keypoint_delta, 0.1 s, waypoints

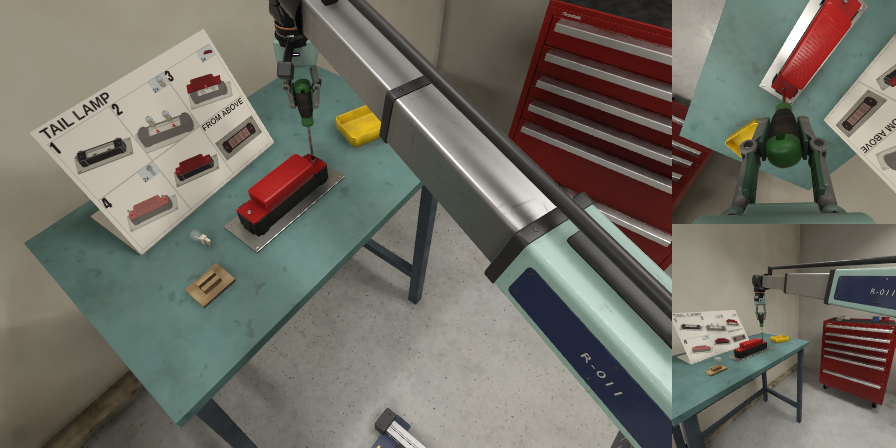R -98 513 730, 0 100 0, -100 0 9, 32. Base. Camera 733, -5 78 62, 100 7 0

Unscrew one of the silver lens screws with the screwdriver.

R500502500471500536529500465 B500500500
